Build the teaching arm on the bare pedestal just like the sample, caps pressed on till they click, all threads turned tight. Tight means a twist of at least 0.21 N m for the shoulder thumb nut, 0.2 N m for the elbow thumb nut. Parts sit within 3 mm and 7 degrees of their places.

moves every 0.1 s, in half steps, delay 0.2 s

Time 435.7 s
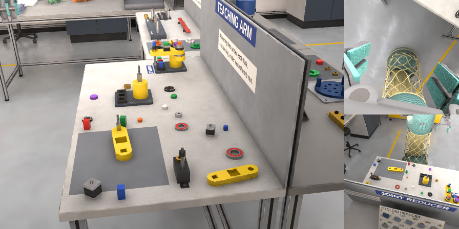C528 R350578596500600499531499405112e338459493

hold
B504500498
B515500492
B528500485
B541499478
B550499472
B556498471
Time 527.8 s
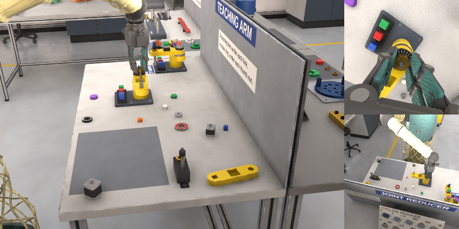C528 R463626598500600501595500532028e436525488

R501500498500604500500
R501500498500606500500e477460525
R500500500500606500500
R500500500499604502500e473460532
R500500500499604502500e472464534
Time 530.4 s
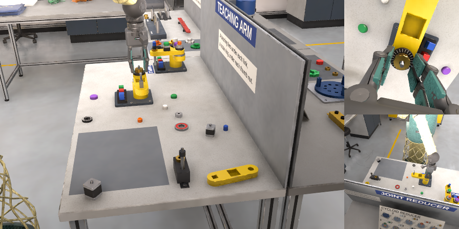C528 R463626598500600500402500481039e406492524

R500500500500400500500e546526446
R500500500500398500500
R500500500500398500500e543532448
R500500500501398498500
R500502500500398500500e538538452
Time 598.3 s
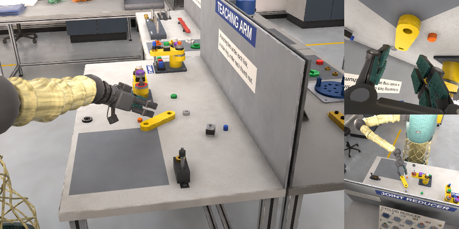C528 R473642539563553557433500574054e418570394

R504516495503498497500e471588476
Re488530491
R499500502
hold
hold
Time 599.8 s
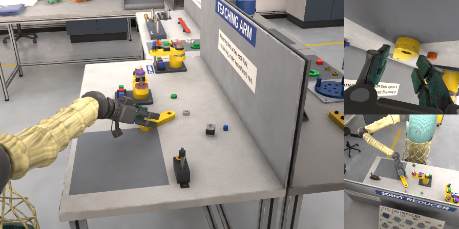C528 R474651539563550560431500572054e411596389

R500502500500500500500
hold
R499500502
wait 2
R499500502
hold
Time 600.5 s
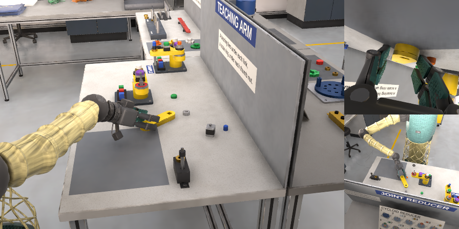C528 R474653539562550560430500572054e409601389

hold
hold
R499498502500500500482
hold
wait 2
R500494500
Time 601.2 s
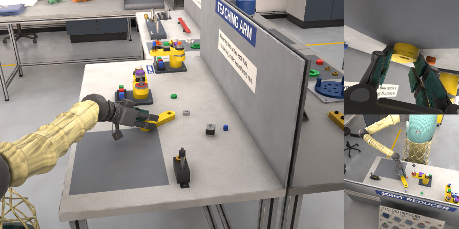C528 R474653539562550560430500572041e410601389

R500482500500500500494
R500476500505506505500
R501476498513514512500
R504482495518520517500
R506486493519522520500
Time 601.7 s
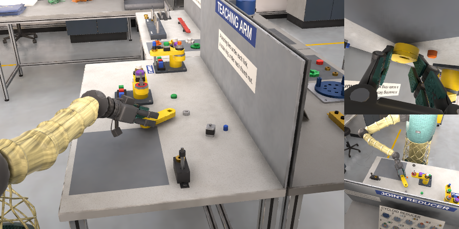C528 R474649539563550559434494575041e410600389

R506490491519524520500e492524500
R507492489520524518500
R508492488520524518500
R508490486520522518500
R510490486520522518500
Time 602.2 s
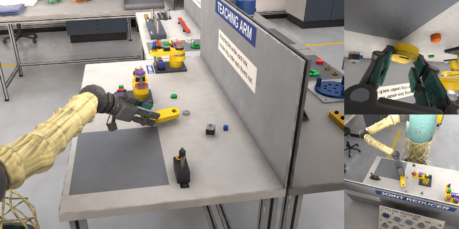C528 R476646536566552555453470583041e408604388

R509492484522524518500
R511490482522524518500
R509490482521524516500e487518494
R510490480521524516500e486520496
R512490480521524516500e489516495
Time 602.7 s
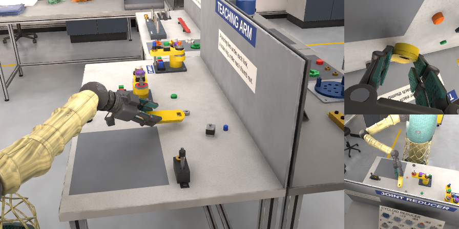C528 R479643532568553551480447583041e405607387

R512490480521524516500e489512493
R510490480522524516500e489512495
R510490480522524516500e489512495
R510490480521524514500
R510492480521524514500
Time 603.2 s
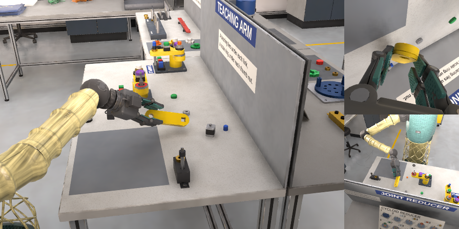C528 R481641526570555546508430571041e402611386

R509492482523524515500
R509490482523524515500
R507492481523524515500e490516499
R507490483521526514500e492518500
R507490483521526514500e493516502
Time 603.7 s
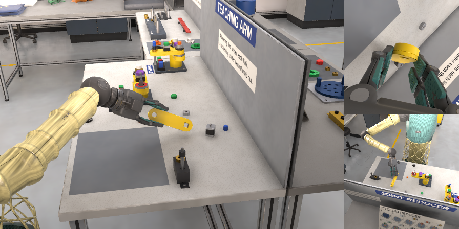C528 R484638520572556541536420548041e399615384

R506492485524524513500
R506492485524524513500
R504492486524526513500
R503492488522526512500
R502492492522524512500e497522510
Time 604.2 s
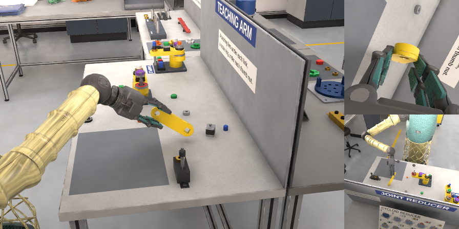C528 R486636515574557536555418518041e397618384

R502494492524524513500
R502494494524526511500
R499494496524526511500
R496494499524526511500e509494506
R498492501522526510500
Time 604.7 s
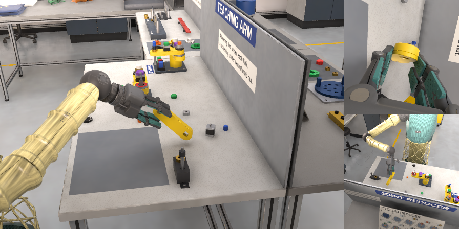C528 R487635513575559531565425486041e396624387

R497492503522526510500e512494508
R495494503524526511500e514486504
R495492503524524511500
R495492503524524511500
R495496505523526508500e512494509
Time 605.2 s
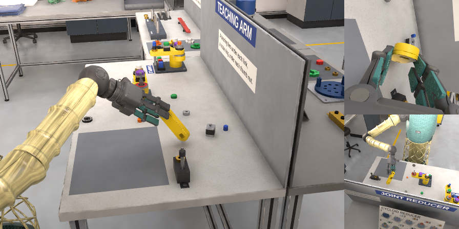C528 R486633513575560526564439454041e399622388

R496496505523526508500
R496494505525526509500
R496498505525526509500e511498511
R496498505523526508500e514488508
R496496505525526509500
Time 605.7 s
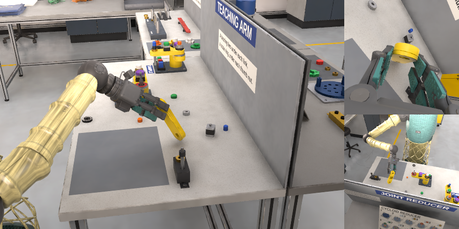C528 R485632514576562521555456429041e401623391

R496498505525528509500e509506513
R496500505523528506500e514492510
R498498508523526506500
R498500508523526506500e508510515
R498500506523528506500e512498509
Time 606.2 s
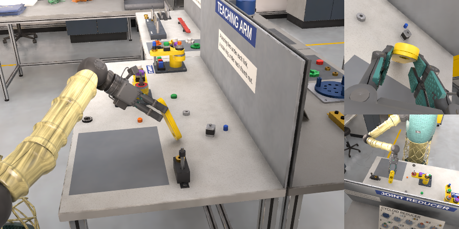C528 R484632516576563516535481408041e405622394

R498500506524528504500
R498500506520520503500
hold
R500498500502502501500
hold
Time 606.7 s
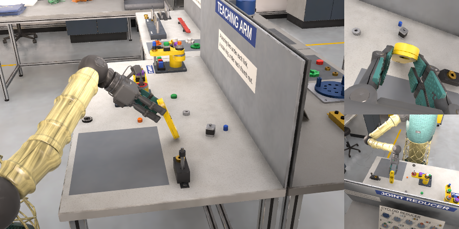C528 R484632517576564512516499401041e407623397

hold
R488506499498500506500
R476510498498500514500
R472510496498500516500
R472512496497500518500
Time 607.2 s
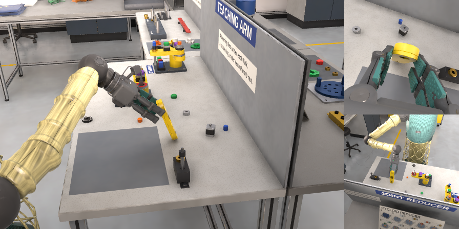C528 R482633516574566512516500401042e407623397

R472514496497500520500
R472514496496500522500
R472516496496500524500
R472516496496500524500
R474518497496500524500e509484498
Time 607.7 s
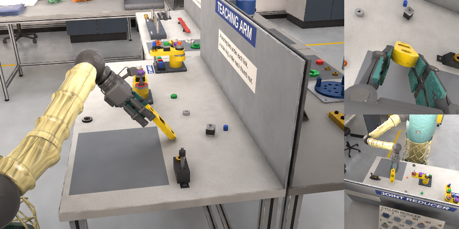C528 R473636515560579509516500401042e408621397

R476520498496500524500e513470497
R480520499498500524500
R480522499498500524500
R482524499496500524500
R484524498496500524500
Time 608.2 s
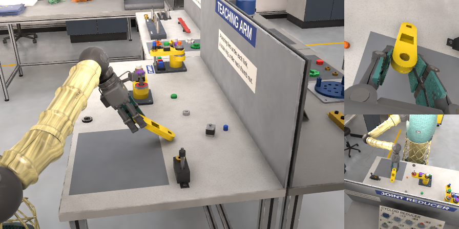C528 R467641514545589507516500401042e410617397

R488524499496500524500
R488526499498500524500e510492509
R490526499498500524500e514478504
R494524500496500524500
R496524499496500522500
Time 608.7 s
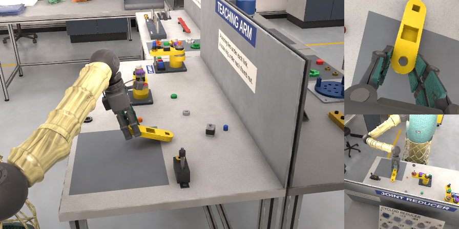C528 R463648514524597504516500401042e412616399

R496526501496500522500
R498524501496500522500e513490512
R499520502497500520500e516476509
R502510501498500514500e511482505
hold
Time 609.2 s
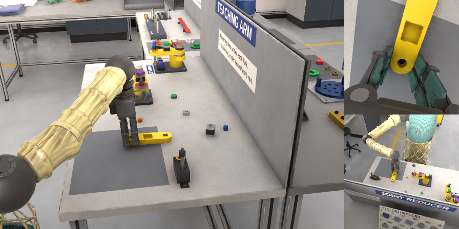C528 R462654513504600500516500401042e415614402

hold
R500500500500500500500
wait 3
R500500500500500500514
hold
hold
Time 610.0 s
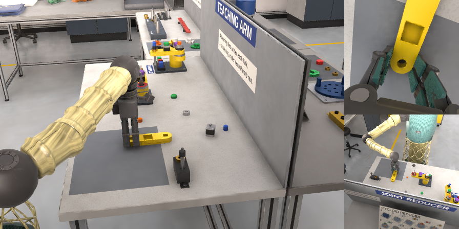C528 R462655513500600500516500401041e417611403

hold
hold
R510498503
R522498504
R541496509e514498518
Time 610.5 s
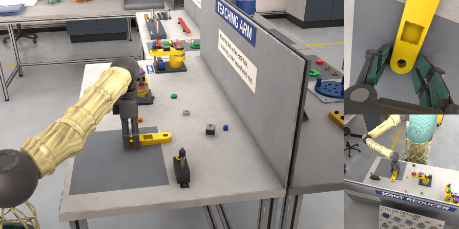C528 R463655513500600500516500401056e417611403

R559496512e519498528
R569498515e522496533
R567502512e522496533
R551504510e516498525
R533506507e510500517
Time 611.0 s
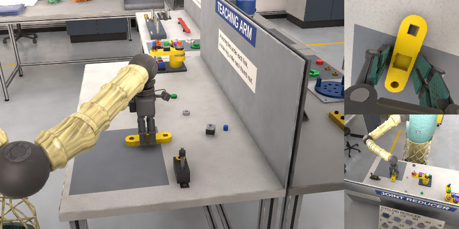C528 R479655516500600500516500401056e422610411

R517502505
hold
hold
hold
hold
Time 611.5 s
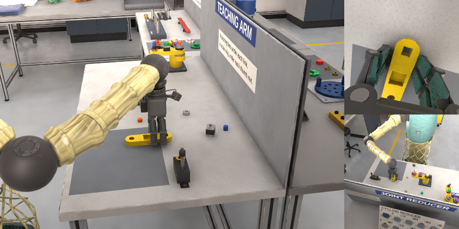C528 R484655517500600500516500401056e424610413

hold
Re504482495
Re509456490
Re511442489
R499498502e511442491
Re510440492
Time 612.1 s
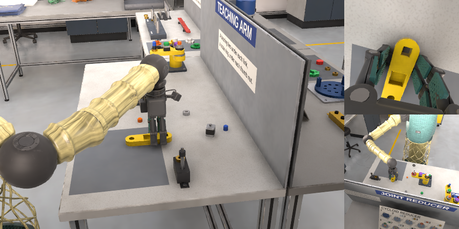C528 R484655517500600500516500401056e425602412

Re510438494
Re509444498
Re508444500
R499498502502498501500e508438500
Re508440502
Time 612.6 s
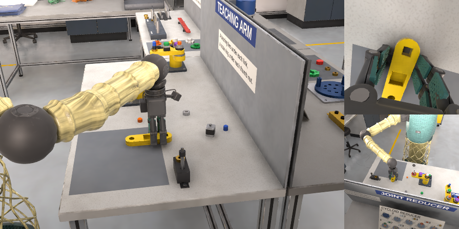C528 R484655517500600500516499401056e428589411

Re508444508
Re508444510
hold
hold
hold
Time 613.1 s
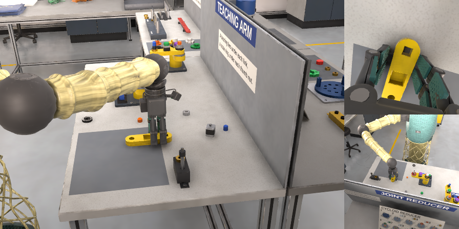C528 R484655517500600500517500401056e430572412

hold
Re512374539
hold
R499500502
hold
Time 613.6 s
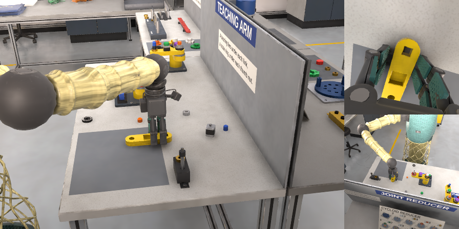C528 R484655517500600500517500401056e430572412

hold
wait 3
R500498500500500500479
hold
R499500502
hold
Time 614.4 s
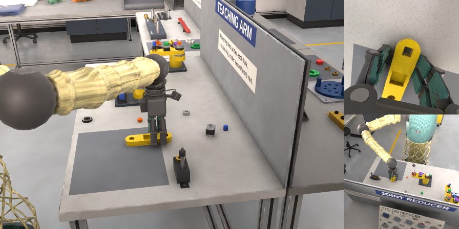C528 R484655517500600500517500401042e430572412

R499498502
R500490500500500500492
R499470504
R492440514e500474500
R486416529e506466514
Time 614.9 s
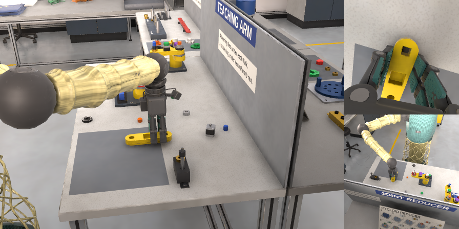C528 R484654517500600500517500401041e430571412

R479412546e512460526
R474418559e515460535
R469422568e518462542
R466428572e518466546
R465432575e520466555
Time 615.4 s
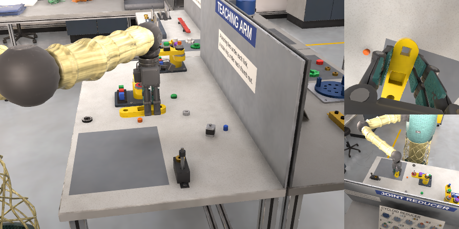C528 R477630531500600500517500401041e433560419

R464436579e518466555
R463442583e519468561
R463446583e519472567
R460454585e517476567
R464472577e515482566
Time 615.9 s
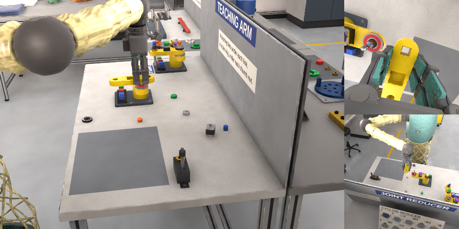C528 R467613552500600500517500401041e438551435

R474500557e512496549
R485524533e509510529
R492544512e506522510
R498550501e504524501
R500536500e502518499
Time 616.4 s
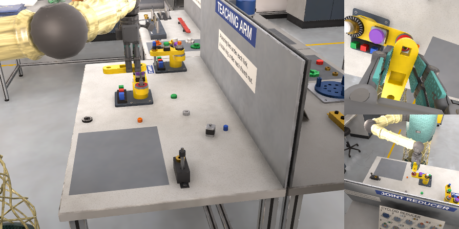C528 R461613566500600500517500401041e441549446

R500516500
hold
hold
hold
hold
hold
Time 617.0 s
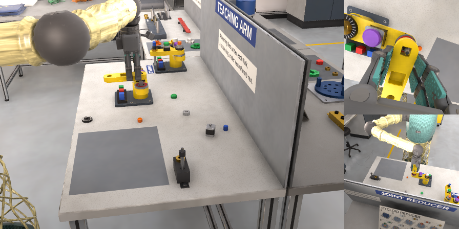C528 R461620565500600500517500401041e441553447

R500502500
R500508500498500501500
R500512500
R500512500
R498510499
R498510499
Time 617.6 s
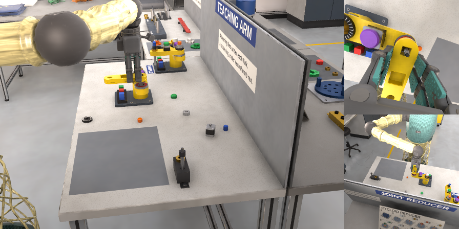C528 R461622565500600499517499401041e442554447

R500512500
R500512500
R499510502e502514501
R499510502
R499508502
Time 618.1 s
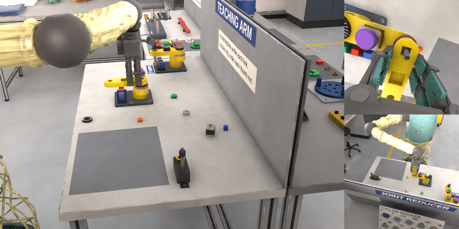C528 R461625565500600499517499401041e442556447

R499506502
hold
hold
R500502500500500500510
R500502500500500500508
hold
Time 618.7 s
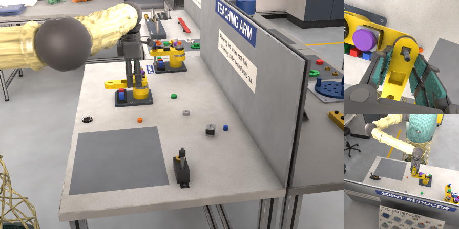C528 R461626565500600499516499401041e442556447

hold
hold
hold
hold
R499486502
R499472502
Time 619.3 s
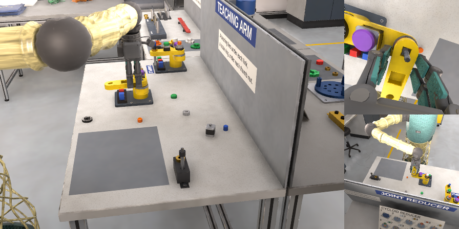C528 R461627565500600499517499401050e442557447

R498454499e497480497
R494444498500498500500e495476495
R473448493500492500500e494476486
R446462485500482500500e492480477
R415484477500464500500e491490466
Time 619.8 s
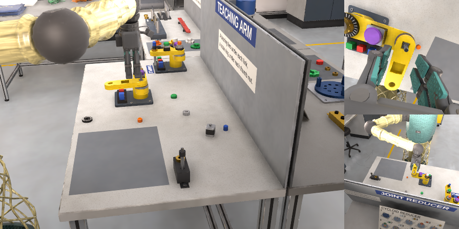C528 R459615564500600500519500402050e441551446

R392504471500448500500e491502464
R386528469499436502500e494516469
R394548471499432502503e497528474
R407570475499430502500e500540485
R421588478498432501500e504550493
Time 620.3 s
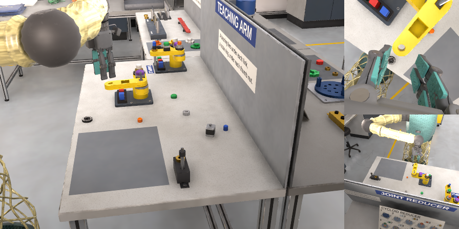C528 R432618557501600500564499423052e439552437

R442604484499440502500e505560497
R465606491499450502500e505560504
R483590495500470500500e503552505
R492564500500488500500e503538505
R496536501e502522501
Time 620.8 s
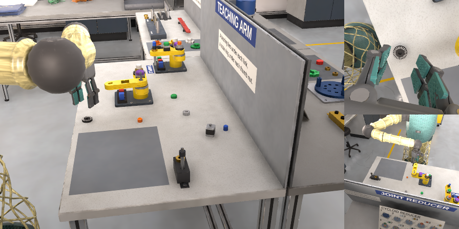C528 R418642553500600499592499462053e440564436

R500514500e501506498
R498508499500500500500
hold
hold
hold
